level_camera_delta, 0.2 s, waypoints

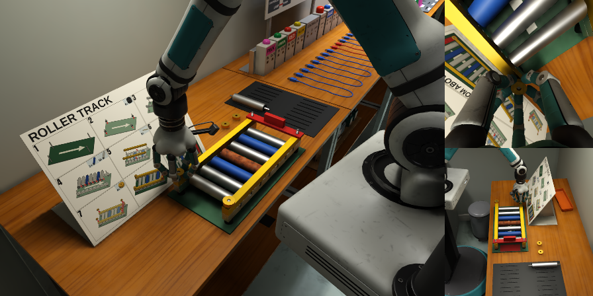R -120 584 628, 0 100 0, -64 0 -77, 23, tips 0 -19 146, 20 -6 147, 11 16 146, -12 15 147, -18 -5 147. Base. Camera 662, -1 63 78, 100 1 0

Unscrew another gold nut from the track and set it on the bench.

R501499499500446500485t500511494i484504492m492487492r512488491l516505491
